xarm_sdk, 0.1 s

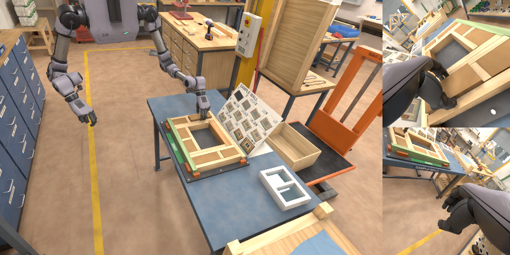R 401 -291 161, 0 0 -100, 87 50 0, 29, tips 15 25 124, 22 69 126, 5 68 125, -11 40 66, -27 38 60. L 512 363 60, 1 -1 -100, -99 17 -1, 53, tips 15 -11 124, 23 -79 125, 5 -80 125, -12 -43 56, -28 -40 50. Base. Camera 1407 -352 894, -62 45 -64, 53 84 8
right.set_servo_cartesian([400.5, -291.2, 161.1, -179.8, -0.1, 120.1])
right.set_gripper_position(252)
right.move_thumb(15.3, 24.9, 124.0)
right.move_index(22.4, 68.6, 125.5)
right.move_middle(5.0, 68.2, 125.0)
right.move_ring(-11.3, 40.2, 65.7)
right.move_little(-27.1, 37.9, 59.7)
left.set_servo_cartesian([512.1, 362.8, 59.5, -179.6, -0.3, -99.8])
left.set_gripper_position(470)
left.move_thumb(14.9, -11.5, 124.3)
left.move_index(23.4, -79.5, 125.4)
left.move_middle(5.0, -79.5, 125.3)
left.move_ring(-11.8, -42.6, 55.6)
left.move_little(-27.8, -40.3, 50.3)
base.move(0.0, 0.0, 0.0)

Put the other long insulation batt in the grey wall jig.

right.set_servo_cartesian([400.3, -291.1, 161.0, -179.8, -0.1, 120.1])
right.set_gripper_position(253)
right.move_index(22.4, 69.3, 125.3)
right.move_middle(5.0, 68.6, 124.8)
right.move_ring(-11.5, 40.1, 65.2)
right.move_little(-27.1, 37.8, 59.4)
left.set_servo_cartesian([511.6, 362.9, 58.9, -179.6, -0.3, -99.7])
left.set_gripper_position(474)
left.move_thumb(15.9, -11.5, 124.3)
left.move_index(23.4, -79.9, 125.4)
left.move_middle(5.0, -80.0, 125.2)
left.move_ring(-11.6, -41.9, 56.2)
left.move_little(-27.6, -40.4, 50.3)
base.move(0.1, 0.0, 0.0)
